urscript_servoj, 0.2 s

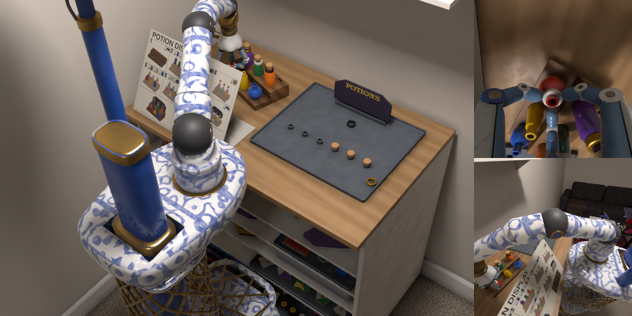R joints -39 62 -14 56 14 62 43, 586 331 68, 2 1 -100, 95 -30 1, 32, tips 0 -25 132, 21 11 132, -20 10 132. Torso joints 587. Base. Camera -722 -920 1409, 50 49 -71, 64 -76 -7
servoj([-0.6757, 1.0828, -0.2467, 0.9827, 0.2435, 1.0833, 0.7556])
rq_move(198)
set_thumb([0.000, -0.025, 0.132])
set_index([0.021, 0.011, 0.132])
set_middle([-0.020, 0.010, 0.132])
set_torso([0.587])
set_base([0.000, 0.000, 0.0000])

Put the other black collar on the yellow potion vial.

servoj([-0.6715, 1.0226, -0.2512, 1.0071, 0.2353, 1.1193, 0.7474])
rq_move(194)
set_middle([-0.022, 0.012, 0.132])
set_base([0.000, 0.000, -0.0002])
